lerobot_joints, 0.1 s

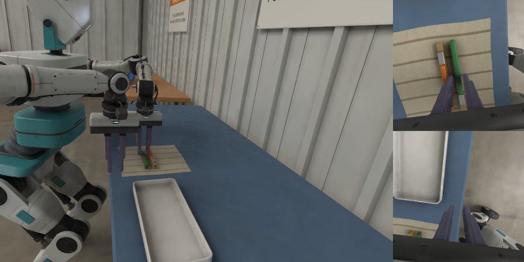R joints 131 70 -124 119 -77 88 -62, 376 -331 92, 0 0 -100, -96 -29 0, 22. L joints 102 -4 -103 79 105 -79 7, 425 -86 36, 0 0 -100, -96 -29 0, 22. Torso joints 208. Base. Camera 547 -992 465, 9 94 -33, 99 -5 11
{"right_j1.pos": 130.9, "right_j2.pos": 70.4, "right_j3.pos": -124.4, "right_j4.pos": 119.0, "right_j5.pos": -76.5, "right_j6.pos": 87.8, "right_j7.pos": -62.3, "right_grip.pos": 18, "left_j1.pos": 102.0, "left_j2.pos": -3.8, "left_j3.pos": -103.2, "left_j4.pos": 78.5, "left_j5.pos": 104.8, "left_j6.pos": -79.1, "left_j7.pos": 6.6, "left_grip.pos": 18, "t1.pos": 207.6, "forward.pos": 0.0, "left.pos": 0.0, "turn_left.pos": 0.0}

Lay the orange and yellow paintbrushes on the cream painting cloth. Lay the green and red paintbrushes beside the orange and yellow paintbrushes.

{"right_j1.pos": 130.9, "right_j2.pos": 70.4, "right_j3.pos": -124.4, "right_j4.pos": 119.0, "right_j5.pos": -76.5, "right_j6.pos": 87.8, "right_j7.pos": -62.3, "right_grip.pos": 18, "left_j1.pos": 102.8, "left_j2.pos": -3.5, "left_j3.pos": -102.0, "left_j4.pos": 77.7, "left_j5.pos": 105.6, "left_j6.pos": -80.6, "left_j7.pos": 5.5, "left_grip.pos": 36, "t1.pos": 207.5, "forward.pos": 0.0, "left.pos": 0.0, "turn_left.pos": 0.0}
